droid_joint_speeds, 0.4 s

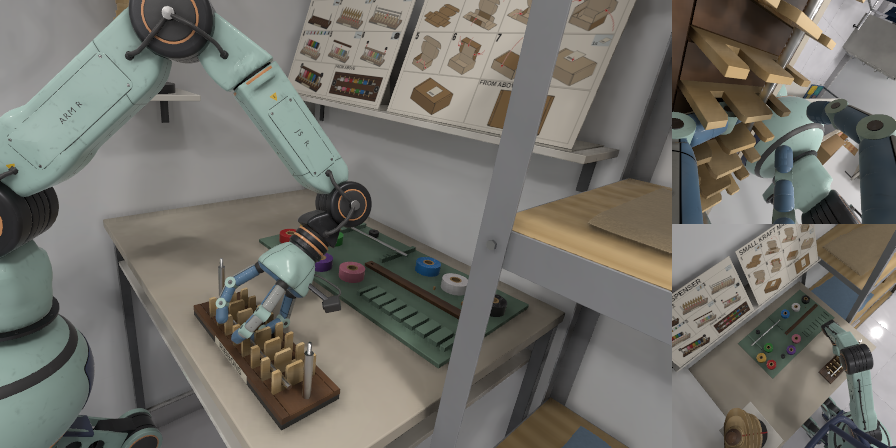R joints 30 28 104 -18 80 159, 216 -252 62, -73 -1 -68, -68 2 73, 51, tips 0 -39 146, 27 15 146, -27 15 146. Torso joints 163. Base. Camera -11 -727 450, 60 71 -37, 78 -62 8

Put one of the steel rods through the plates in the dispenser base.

[-0.02, -0.01, -0.07, 0.01, 0.09, -0.01, 0.67, 0.000, 0.016, 0.003, 0.000, 0.000, 0.000, 0.000, 0.000, 0.000, 0.000, 0.000, 0.000, 0.000]
